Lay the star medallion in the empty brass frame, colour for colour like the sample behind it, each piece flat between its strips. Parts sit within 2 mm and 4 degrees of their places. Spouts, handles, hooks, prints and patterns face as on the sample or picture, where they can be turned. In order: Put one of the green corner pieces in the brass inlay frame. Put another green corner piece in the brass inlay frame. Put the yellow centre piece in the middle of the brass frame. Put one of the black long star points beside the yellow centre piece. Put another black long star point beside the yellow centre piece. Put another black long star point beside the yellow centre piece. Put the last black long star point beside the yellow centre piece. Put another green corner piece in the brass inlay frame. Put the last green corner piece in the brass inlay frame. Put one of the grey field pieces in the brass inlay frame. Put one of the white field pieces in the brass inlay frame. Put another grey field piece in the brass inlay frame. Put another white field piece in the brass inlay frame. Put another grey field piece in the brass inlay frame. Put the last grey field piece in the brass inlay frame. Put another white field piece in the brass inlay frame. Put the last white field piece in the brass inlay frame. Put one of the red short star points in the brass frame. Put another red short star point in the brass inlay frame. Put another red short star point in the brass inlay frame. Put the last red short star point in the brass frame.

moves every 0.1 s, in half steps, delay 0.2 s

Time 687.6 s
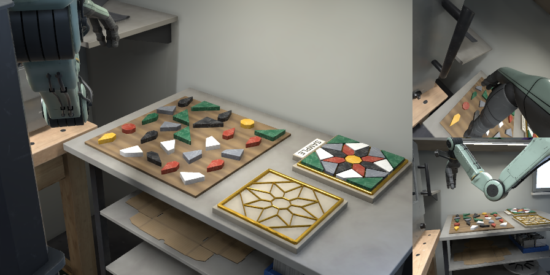C527 R417623626500600500547500588115t519487648i527625649m505626650r484626645e419627539

hold
Rm500498500
Ri497500500m500477498r500488501
Ri495500500m501448482r500451492
Ri493500499m502435455r502430465
Rm502453449r503440438
Rm502479464r504471444
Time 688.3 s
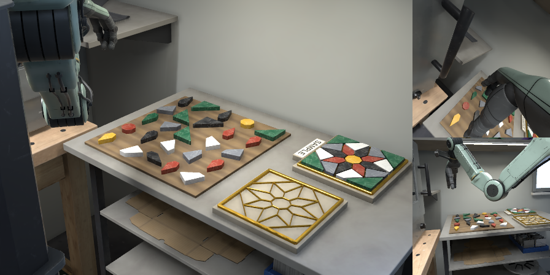C527 R417623626500600500547500588092t519487648i522623649m506573631r483577636e419627539

Rm501495486
Rm500498492r500500491
Ri500501500m500500494r500500498
Rt500503501i500497500
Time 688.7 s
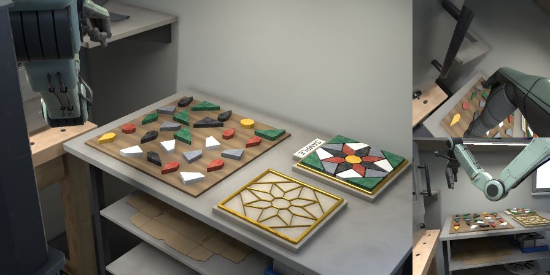C527 R417623626500600500547500588080t520487647i520621650m508552594r487548581e419627539

R502500498t500507501i500494500
R509506498500502500500t500510501i500491500
R516518499500506500500t500511500i500490500
R528536501500512500500t500510500i500490500
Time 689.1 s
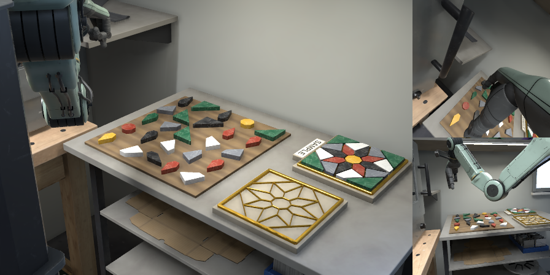C527 R418624626500600500548500588068t520496649i520613650m508553590r487548580e419628539

R542554502500520500500t500510500i500489500
R556566504500526500500t500511500i500495500
R564574504500528500500t500511500i500495500
R564574504500530500500t500503500i500496500r500500499
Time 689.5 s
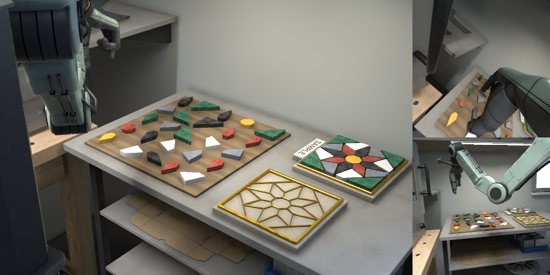C527 R427634627500600500559500580051t520507649i520602650m508553590r487548580e423632535

R564572504500530498500t500512500i501484499m500500497r500500497
R566568504500530498500t500501500i500499500m500500499r499500500
R566566504502530500500t500505500i500497500
R564560506502530500500t500497500i499507500m500500502r500500502
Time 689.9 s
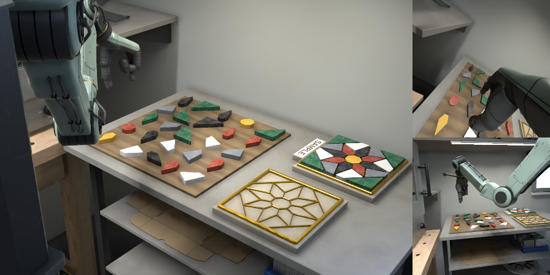C527 R441651628500600499576501565036t520517649i521591650m508553588r487548578e428636531

R566558504500530498500
R566554504500530498500
R564552506500530498500
R564554506500530498500
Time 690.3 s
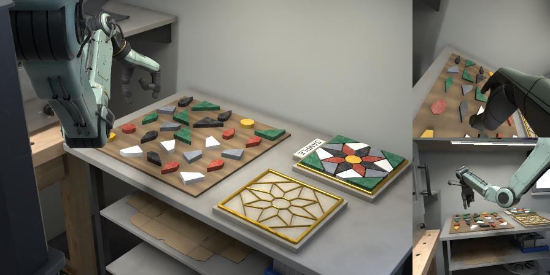C527 R456664629500600500589501545042t520514649i520598650m508553590r487548580e433636531

R564556504502530500500
R564556504502530500500
R558554505500528498500
R550546503500522498500
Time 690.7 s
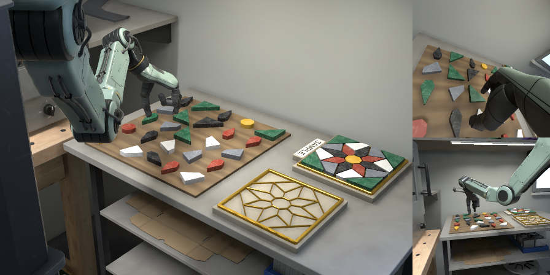C527 R470676630499600500597501523042t520514649i520598650m508553590r487548580e438634534

R538536501500518500500
R526524501500512500500
R516514501500508498500
R508508501
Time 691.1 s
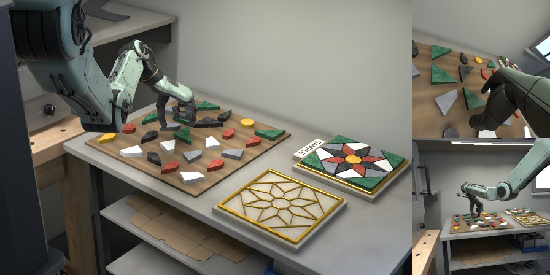C527 R480685631500600499600500509042t520514649i520598650m508553590r487548580e441629538

hold
R500500500
hold
hold
R502500500
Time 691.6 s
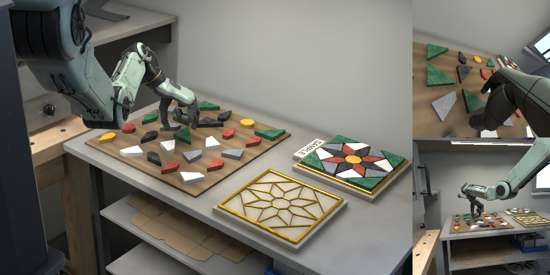C527 R480686631500600500600500507042t520514649i520598650m508553590r487548580e441629539

R505500507502498500500
R506500513502496500500
R504500509
hold
hold
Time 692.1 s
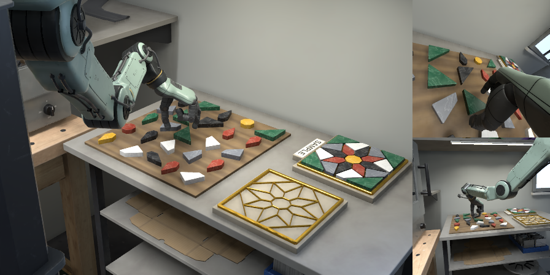C527 R481686633500600500600500509042t520514649i520598650m508553590r487548580e442628540

hold
R500516500t500505500i500496500
R500532500t500506500i500495500
R500532500i500495500
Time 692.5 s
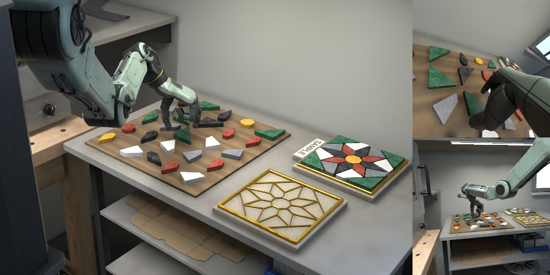C527 R481689633500600500600500509039t520516649i520596650m508553590r487548580e442628540

R500522500t500504500i500495500
R500512500t500504500i500495500
hold
Rt500499500i500496500
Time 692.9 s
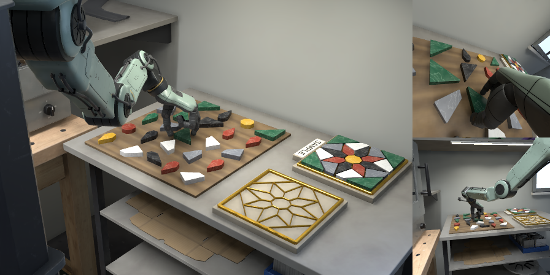C527 R481693633500600500600500509031t520521649i520591650m508553590r487548580e442627540

Rt500502500i500497500m500500499r500500499
Rt500507499i500494499m500500497r500500497
Rt501511498i501492499m500500496r500500496
Ri501492499m500500496r500500496
Rt500511498i501490498m500500496r500500496
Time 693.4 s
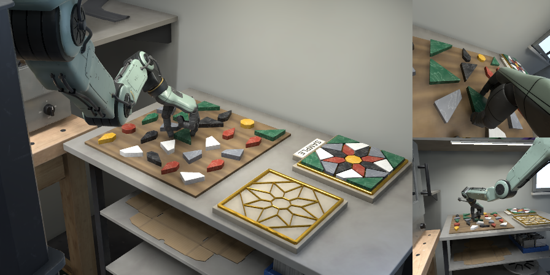C527 R481693633500600500600500509029t520522649i520589650m508553586r487548577e442627540

Rm500500496r500500497
Rm500500496r500500497
R500496500t501510499m500500496r500501497
R500484500
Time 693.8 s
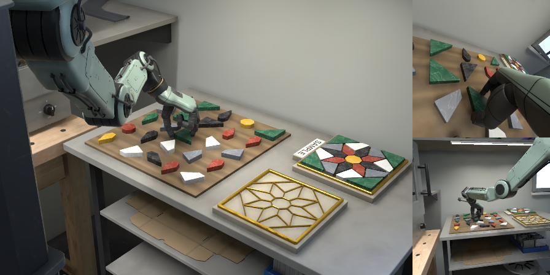C527 R481693633500600500600500509029t519523648i519589649m508553581r487548573e442627540

R500472498i501490499m500500497r500501497
R501458494m500500497r500501497
R505448487
R512450468m500501498r500501498
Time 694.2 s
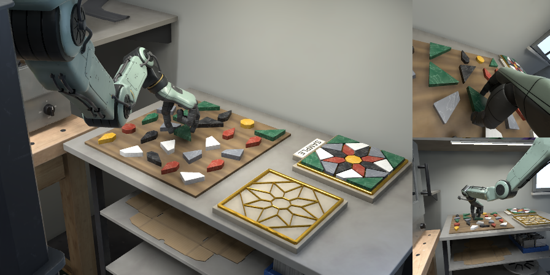C527 R481687632500600501600500509029t520523649i519589650m508553578r487550570e442628539

R520462447
R526476426r500502499
R531486412
R534496407
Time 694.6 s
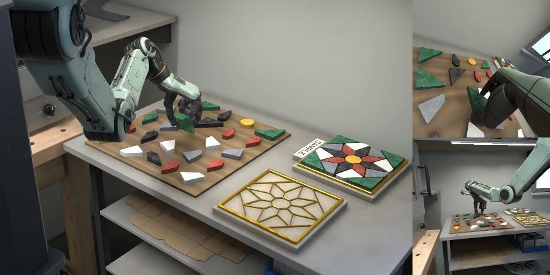C527 R486678619500600501600500509030t520523649i519589650m508554576r487551567e443637530

R534500407
R534500407
R534502407
R536502407
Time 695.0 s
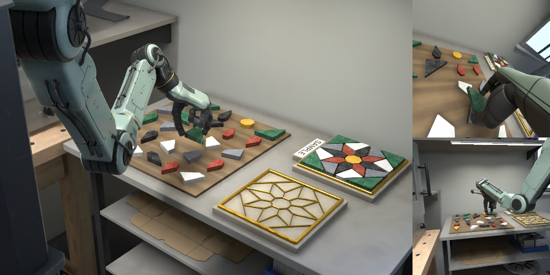C527 R493678601500600501600500509030t520523649i519589650m508554576r487552567e445648513

R536500407
R534500407
R533502409
R533502409
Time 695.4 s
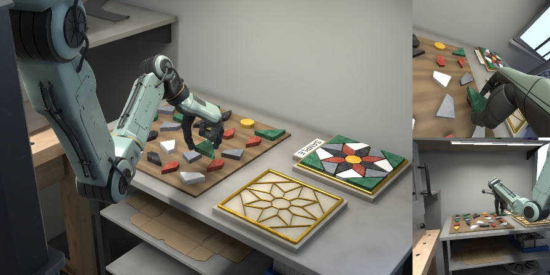C527 R500678580500600501600500509030t520523649i519589650m508554576r487552567e445654497

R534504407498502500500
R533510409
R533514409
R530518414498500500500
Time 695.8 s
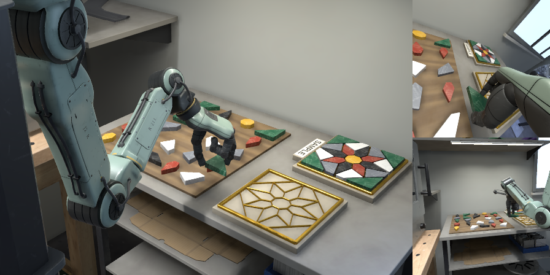C527 R508679560500600501600500509030t520523649i519589650m508554576r487552567e443658483

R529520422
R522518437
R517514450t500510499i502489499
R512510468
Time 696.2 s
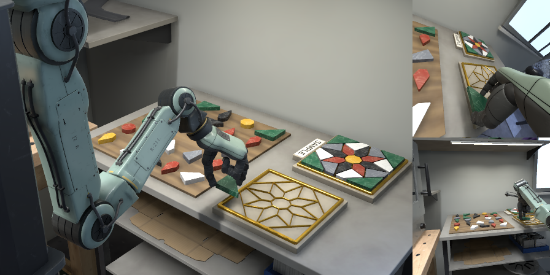C527 R514683542499600500600501509030t520523649i519589650m508554576r487552567e438660471

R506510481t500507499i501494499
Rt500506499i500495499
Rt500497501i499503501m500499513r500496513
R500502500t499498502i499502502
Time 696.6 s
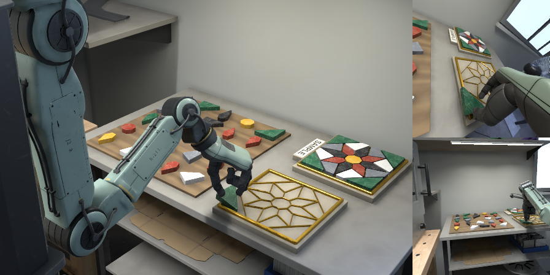C527 R516685537500600500600500509010t520535647i521576648m508554576r487552567e436660468

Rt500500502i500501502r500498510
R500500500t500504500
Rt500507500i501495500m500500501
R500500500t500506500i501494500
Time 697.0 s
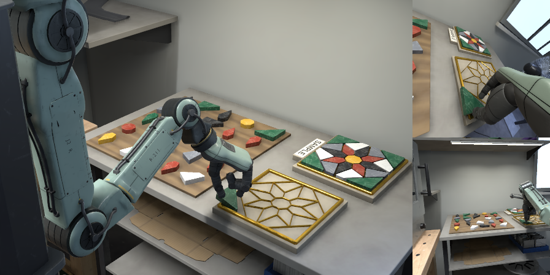C527 R516685537500600500600500509010t520536649i521578650m508553589r487548580e436660468

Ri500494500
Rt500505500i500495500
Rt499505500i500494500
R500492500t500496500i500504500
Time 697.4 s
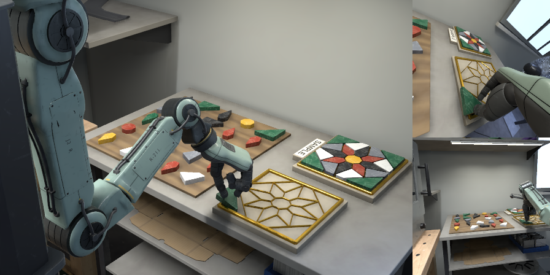C527 R516685537500600500600500509001t520542649i521571650m508552589r487549580e436660468

R500478500t500491500i499508500
R500466500t500487500i498512500
R500460500t500488500i498512500
R500468500t500488500i499512500
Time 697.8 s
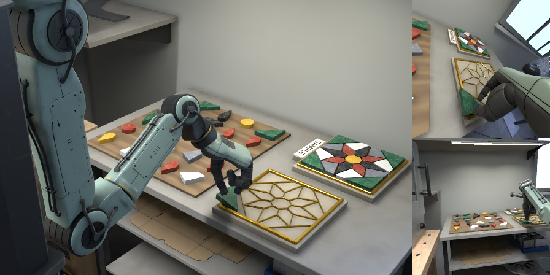C527 R516680537500600500600500509013t519533649i520579651m508552589r487549580e437660469

R500486500t500489500i499512500
Rt500489500i500511500
R500500500t500490499i500510499
hold
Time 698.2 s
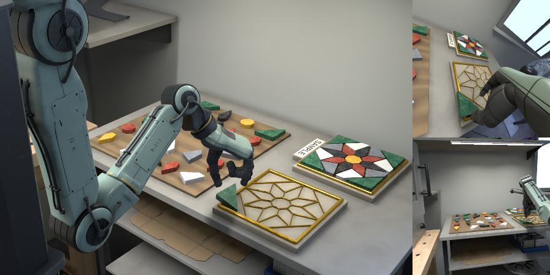C527 R516677537500600500600500509032t519521649i519592651m508552589r487549580e439660471

Rt500496500
Ri500501500
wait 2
R499508504500502500500
R497516506500504500500
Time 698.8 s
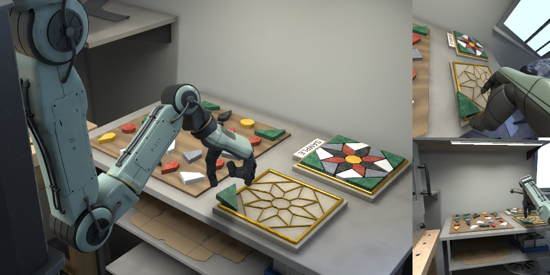C527 R516677537500600500600500509042t519514649i520598650m508552589r487549580e439660471

R494516509500506500500
R493514513500506500500
R493510513500506500500
R497506507
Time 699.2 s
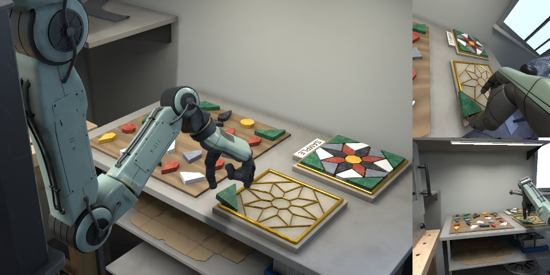C527 R515680539500600500600500505042t519514649i520598650m508552589r487549580e439660471

R499502504500502500500
hold
hold
hold
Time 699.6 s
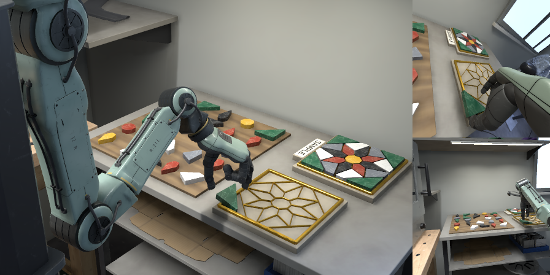C527 R515681541500600500600500503042t519514649i520598650m508552589r487549580e439660472

hold
R500502498507500507500
R503506496514502515500
R505506495515502517500
R503506496513500517500
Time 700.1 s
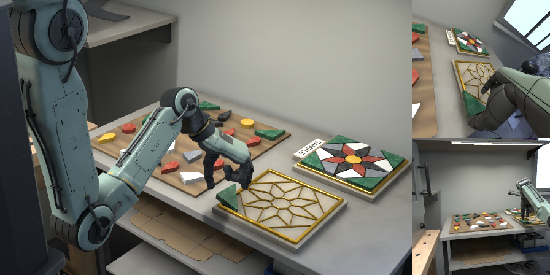C527 R514682540494600505600505502042t519514649i520598650m508552589r487549580e439660472

R500504498508500510500
hold
hold
hold
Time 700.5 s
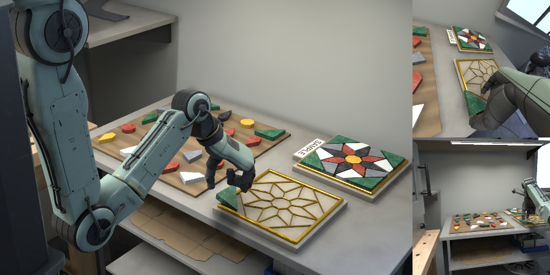C527 R515682540487598512599513503042t519514649i520598650m508552589r487549580e440660471

hold
R500506500498500500500t500502500i500498500
R500514502498502500500t500505500i500495500
R497522504i500495500
R495526503t500505500i500495500
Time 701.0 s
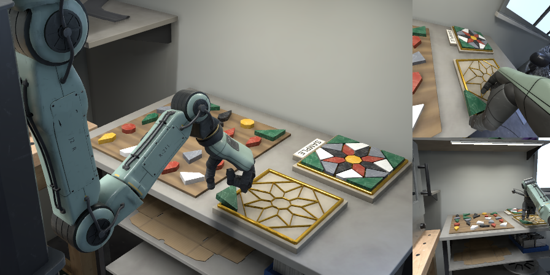C527 R514684540487599511599513502039t519516649i520596650m508552589r487549580e439660471

R498522502t500504500i500495500
R498514500t500504500i500495500
Rt500504500i500495500
Rt500500499i500499500
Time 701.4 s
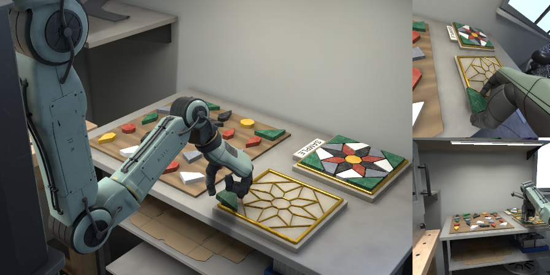C527 R514688541487599511599513502032t519521649i520591650m508552589r487549580e438660470

Rt501504499i501496499m500500499r500500499
Rt501508499i501492499m500500496r500500496
Rt501510499i501490499
Rm500500496r500500496
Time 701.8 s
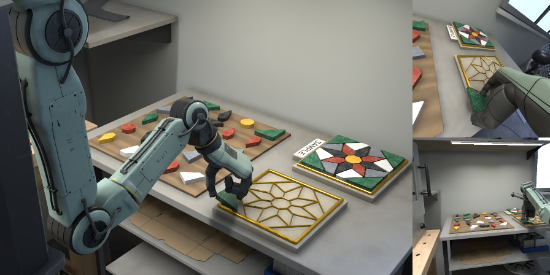C527 R514689541487599511599513502030t519522648i520589650m508552587r487549577e438660470

Rt501510499i501490499m500500496r500500497
Rm500500496r500500497
Rm500500496r500500497
Rm500500496r500501497
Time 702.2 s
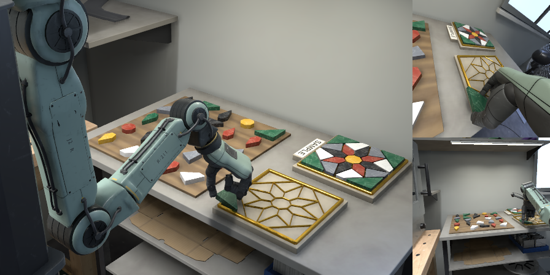C527 R514688541487599511599513502029t519522649i520589650m508553582r487549574e438660470

hold
Rm500500497r500501497
hold
R500496500m500501498r500501497
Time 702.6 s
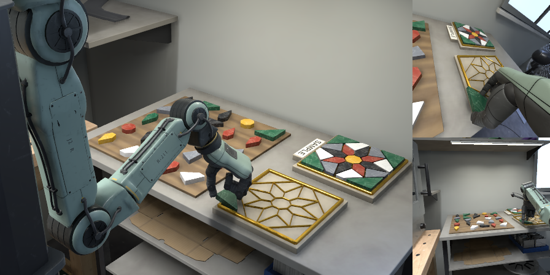C527 R514688541487599511599513502029t519522649i520589650m508553578r487550570e438660470

R500492500
R500486502
R500482502498500500500
R500476502493498493500
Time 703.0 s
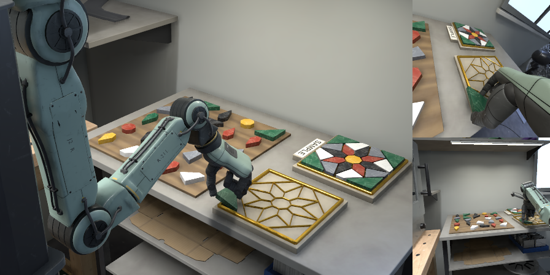C527 R514687541487599511599513502030t520522649i520589650m508554576r487551568e438660470

R498472502488498486500
R495470503487498483500
R495472503488498486500
R498482502494500491500
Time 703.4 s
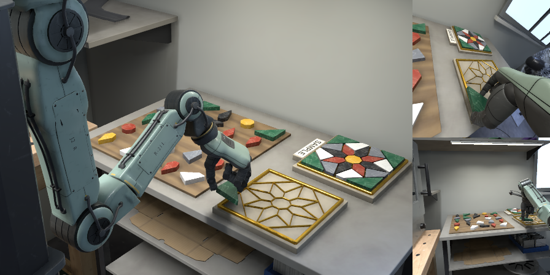C527 R514681541496600503600504502030t520522649i520589650m508554576r487551567e439660472

hold
hold
hold
hold
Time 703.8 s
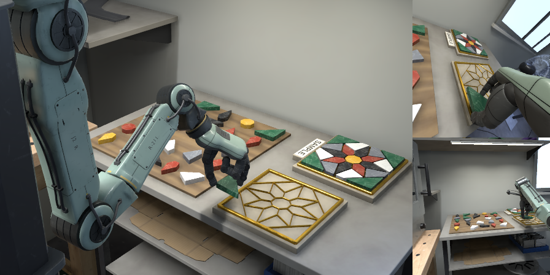C527 R514679541500600501600500502030t520522649i520589650m508554576r487551567e439660472

R503514496498498500500
R508526491498496500500
R513524486500494500500
R514518482502492500500
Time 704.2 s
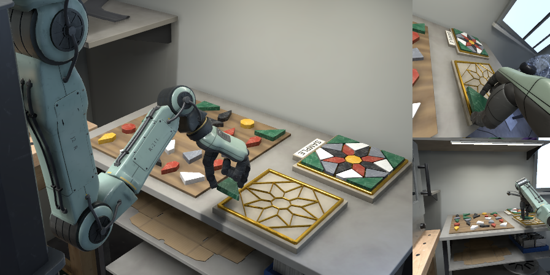C527 R515683540500600500600500504030t520522649i520589650m508554576r487551567e438660471

R511512484500492500500
R508506489500494500500
hold
hold
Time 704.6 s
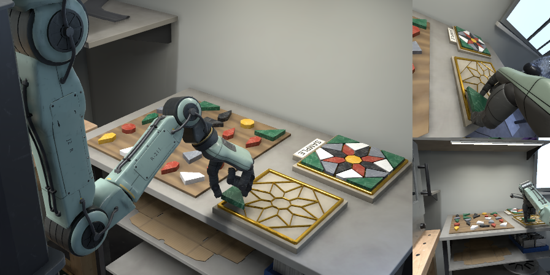C527 R517685537500600500600500509030t520522649i520589650m508554576r487551567e437660469

R500500500
hold
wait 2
R500504500
R500512498
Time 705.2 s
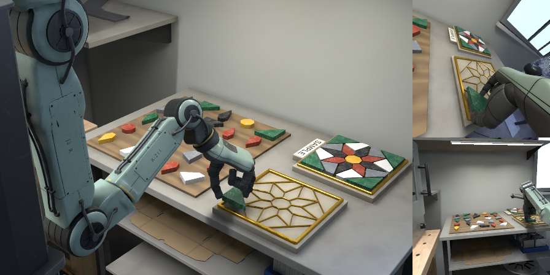C527 R517685537500600500600500509030t520522649i520589650m508554576r487551567e437660468

R500516498
R500516500500502498500
R500512500
R500508500500500500500
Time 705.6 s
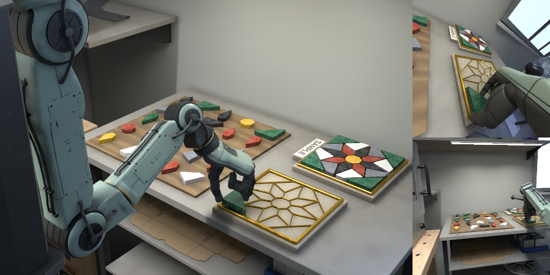C527 R517689537500600500600500509030t520522649i520589650m508554576r487551567e436660467

hold
hold
hold
R500500500t500505499i500495499
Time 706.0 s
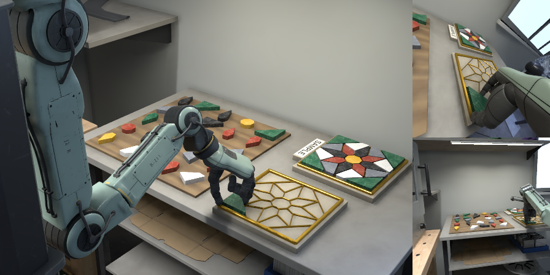C527 R517690537500600500600500509030t520522649i520589650m508554576r487551567e436660467

Rt500501500i500500501
Rt500499500i500501500
hold
Rt500499500i500501499
Rt500498500
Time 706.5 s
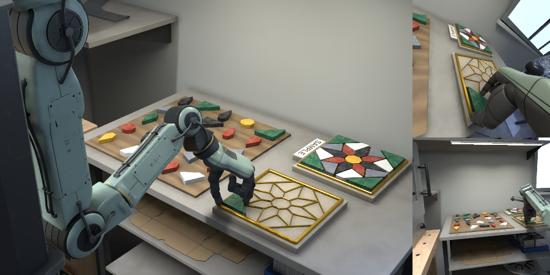C527 R517690537500600500600500509031t520521649i520590651m508554576r487551567e436660467

Rt500495500i500505500m500500501r500500501
Ri500505500m500499506r500498506
Rm500498509r500499506
Rm500499509r500499507
Rm500500507r500499507
